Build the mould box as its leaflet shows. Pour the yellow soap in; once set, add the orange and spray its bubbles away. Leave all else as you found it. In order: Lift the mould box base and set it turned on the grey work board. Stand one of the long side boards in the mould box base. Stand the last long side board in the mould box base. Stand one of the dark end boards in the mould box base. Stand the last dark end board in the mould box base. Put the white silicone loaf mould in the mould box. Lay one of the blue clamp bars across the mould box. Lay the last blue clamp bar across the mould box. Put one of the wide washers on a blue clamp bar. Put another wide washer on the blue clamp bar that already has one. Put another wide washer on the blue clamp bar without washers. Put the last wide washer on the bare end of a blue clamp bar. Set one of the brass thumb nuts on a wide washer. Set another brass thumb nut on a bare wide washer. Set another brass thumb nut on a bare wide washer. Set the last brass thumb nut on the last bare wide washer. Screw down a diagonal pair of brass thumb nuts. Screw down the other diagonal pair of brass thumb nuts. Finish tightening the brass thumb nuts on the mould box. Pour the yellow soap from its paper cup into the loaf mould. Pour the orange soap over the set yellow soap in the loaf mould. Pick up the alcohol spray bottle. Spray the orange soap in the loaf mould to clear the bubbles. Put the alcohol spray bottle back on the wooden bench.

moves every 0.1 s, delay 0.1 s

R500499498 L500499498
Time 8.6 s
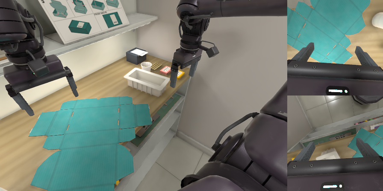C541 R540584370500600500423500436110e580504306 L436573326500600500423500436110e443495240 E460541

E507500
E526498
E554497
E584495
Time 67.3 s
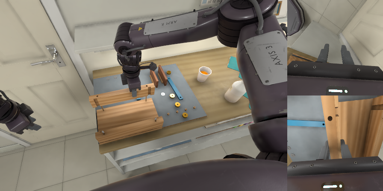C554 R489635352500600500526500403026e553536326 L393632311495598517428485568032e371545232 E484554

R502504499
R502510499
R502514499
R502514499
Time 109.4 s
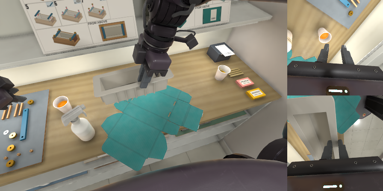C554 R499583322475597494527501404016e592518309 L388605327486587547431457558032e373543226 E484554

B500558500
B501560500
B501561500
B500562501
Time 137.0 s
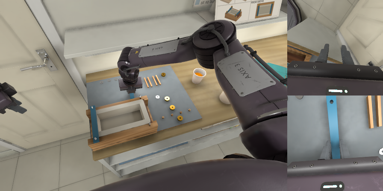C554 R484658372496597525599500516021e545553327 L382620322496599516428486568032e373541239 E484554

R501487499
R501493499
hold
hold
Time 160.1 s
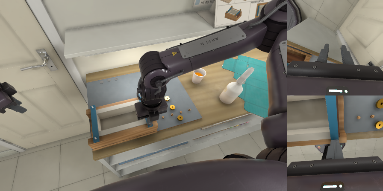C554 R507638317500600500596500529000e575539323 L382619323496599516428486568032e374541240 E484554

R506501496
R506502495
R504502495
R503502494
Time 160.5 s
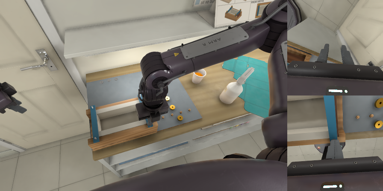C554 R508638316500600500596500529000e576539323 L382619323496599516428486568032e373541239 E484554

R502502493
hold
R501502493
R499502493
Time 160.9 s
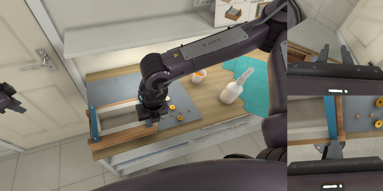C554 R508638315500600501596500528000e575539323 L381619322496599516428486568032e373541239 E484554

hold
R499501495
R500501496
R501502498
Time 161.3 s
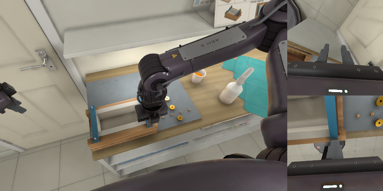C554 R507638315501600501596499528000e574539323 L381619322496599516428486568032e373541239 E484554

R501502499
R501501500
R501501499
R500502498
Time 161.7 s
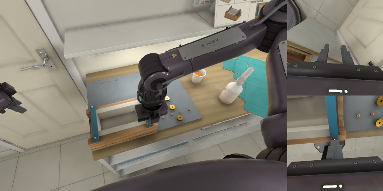C554 R507638315501600500596499529000e574539324 L381619323496599516428486568032e373541240 E484554

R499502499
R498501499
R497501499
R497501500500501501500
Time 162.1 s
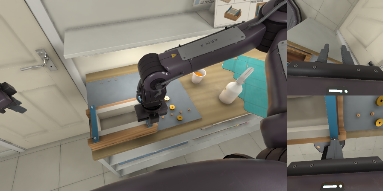C554 R507638315501600500596499529000e573539324 L381619323496599516428486568032e373541240 E484554

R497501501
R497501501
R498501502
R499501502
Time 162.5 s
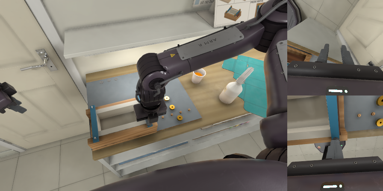C554 R506638315501600500596499528000e573539324 L381619323496599516428486568032e373541240 E484554

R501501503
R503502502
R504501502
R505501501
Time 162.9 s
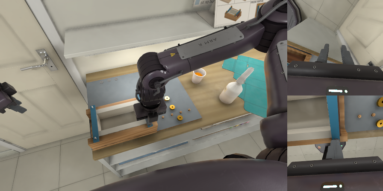C554 R506638316500600500596500528000e574539324 L381619323496599516428486568032e373541240 E484554

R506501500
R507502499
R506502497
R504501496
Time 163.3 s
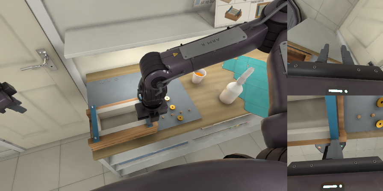C554 R507638316499600500596501528000e575539323 L382619323496599516428486568032e374541240 E484554

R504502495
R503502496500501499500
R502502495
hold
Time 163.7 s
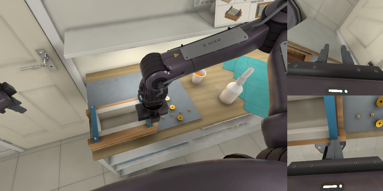C554 R508638316500600501596500527000e575539323 L381619323496599516428486568032e373541239 E484554

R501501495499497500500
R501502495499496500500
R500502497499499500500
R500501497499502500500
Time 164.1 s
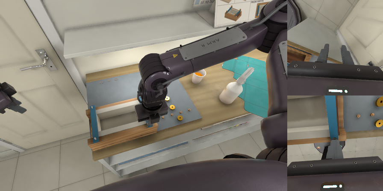C554 R507638315500600501596500529000e574539323 L381619323496599516428486568032e373541239 E484554

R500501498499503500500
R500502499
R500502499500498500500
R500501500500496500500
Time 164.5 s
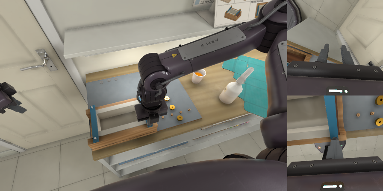C554 R507638315501600500596499527000e574539324 L381619323496599516428486568032e373541239 E484554

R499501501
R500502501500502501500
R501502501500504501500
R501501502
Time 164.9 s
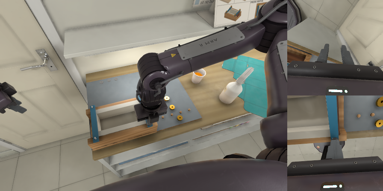C554 R507638316501600500596499529000e574539324 L381619323496599516428486568032e373541240 E484554

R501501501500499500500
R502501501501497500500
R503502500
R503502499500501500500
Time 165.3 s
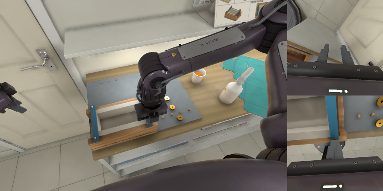C554 R507638316500600500596500529000e574539324 L381619323496599516428486568032e373541240 E484554

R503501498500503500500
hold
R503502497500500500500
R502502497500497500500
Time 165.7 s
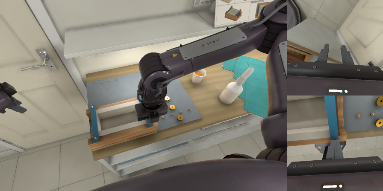C554 R507638316500600500596500527000e575539323 L381619323496599516428486568032e373541239 E484554

hold
hold
R502501496499502500500
R501502497499503500500
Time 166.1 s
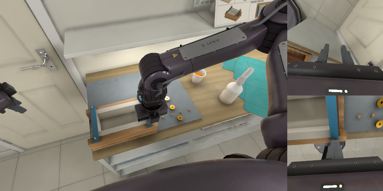C554 R507638316500600501596500529000e575539323 L381619323496599516428486568032e373541239 E484554

hold
R502502499500498500500
R502501499500496500500
hold
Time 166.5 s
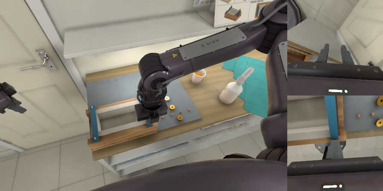C554 R507638315500600501596500528000e574540323 L381619323496599516428486568032e373541239 E484554

R502502500499502500500
R503502500499504500500
R504502500
R504502499500499499500
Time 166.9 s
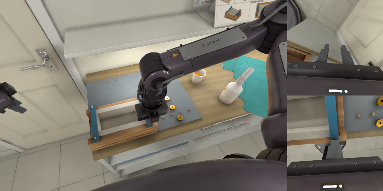C554 R507638316500600500596500527000e575540324 L381619323496599516428486568032e373541240 E484554

R504502499500496499500
hold
R504501498500502500500
R504502497500504500500
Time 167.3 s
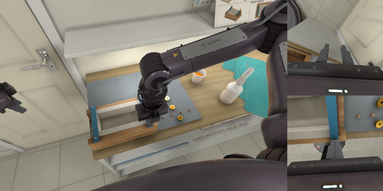C554 R508638316500600500595500530000e575540323 L382619323496599516428486568032e373541240 E484554

R502502497
R501502496500499499500
R501502496500497499500
R500502496500497500500
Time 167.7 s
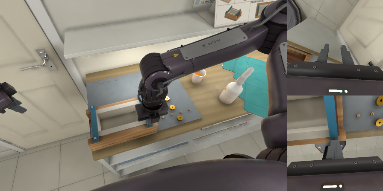C554 R507638315500600501596500527000e575540323 L381619323496599516428486568032e373541239 E484554

R499501496499500500500
R498502497499503500500
hold
R499501499
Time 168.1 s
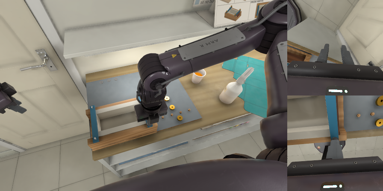C554 R507638315501600500596499527000e574540324 L381619323496599516428486568032e373541239 E484554

R498501500500497500500
R499501502500496500500
R500502502500499501500
R501501503500503501500
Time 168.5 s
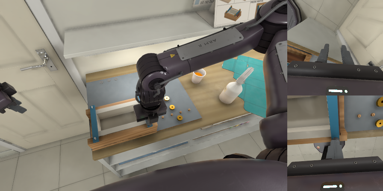C554 R506638315501600500595499530000e573540324 L381619323496599516428486568032e373541240 E484554

R502502503500504500500
R504502502500501500500
R505501502500498500500
R506501501500497500500
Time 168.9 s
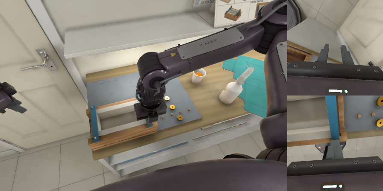C554 R507638316500600500596500527000e574540324 L381619323496599516428486568032e373541240 E484554

R506502500
R505502498501502500500
R505502497501504500500
R506501496500502499500
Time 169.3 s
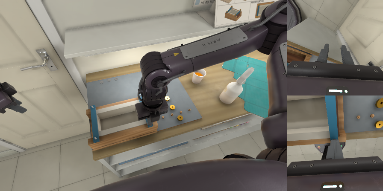C554 R508638316499600500596500528000e576540323 L382619323496599516428486568032e373541240 E484554

R505502495499498499500
R503502495500496499500
R502502494
R502502494499500500500
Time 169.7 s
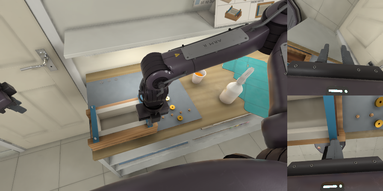C554 R508638316500600501596500529000e576540323 L381619323496599516428486568032e373541239 E484554

R501502493499503500500
R501502493
R500501493499499499500
R500502494499496499500
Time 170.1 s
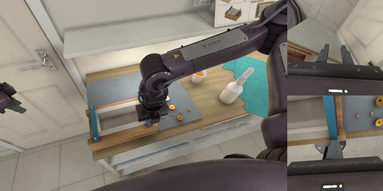C554 R508638315500600501596500526000e575540323 L381619322496599516428486568032e373541239 E484554

R499502496
R499501498499500500500
R499501499499503501500
R499502500499503501500
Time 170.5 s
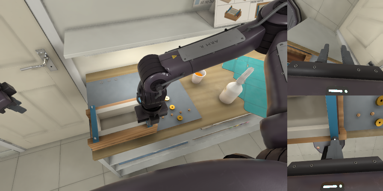C554 R507638314501600501596499529000e574540324 L381619323496599516428486568032e373541239 E484554

R499502501499500500500
R498501502500497500500
R497501503500496501500
R497501504500499501500
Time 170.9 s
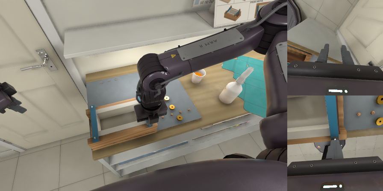C554 R507638315501600500596499528000e573540324 L381619323496599516428486568032e373541240 E484554

R499501503501503501500
R501501502501504500500
R502501501500501500500
R503501501500498500500
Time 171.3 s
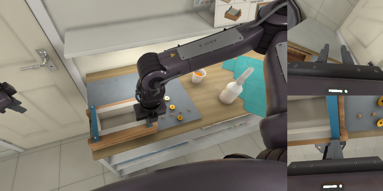C554 R506638316501600500596499527000e573540324 L381619323496599516428486568032e373541240 E484554

R503501501500497501500
R504501501
R504501501501501500500
R504502501501503499500
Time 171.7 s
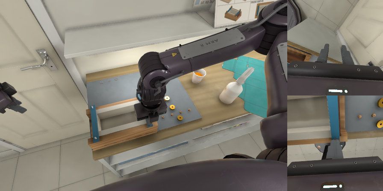C554 R507638316500600499596501529000e575541324 L381619323496599516428486568032e373541240 E484554

R504502501
R505501500500499500500
R505501500500497500500
hold
